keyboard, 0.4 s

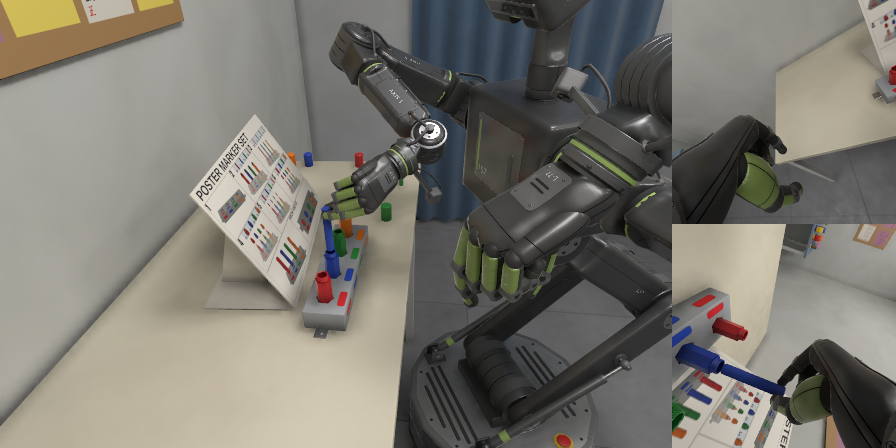R -46 407 696, -91 39 16, -18 0 -98, 3, tips 16 34 125, 15 60 126, 7 44 66, -10 42 59, -21 41 53. L 137 298 329, 0 100 1, 99 0 12, 26, tips 16 -18 124, 15 -76 125, 6 -44 74, -10 -40 66, -22 -39 60. Base. Camera 599, -4 53 85, 100 8 0

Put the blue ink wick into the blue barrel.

R> f23 x3
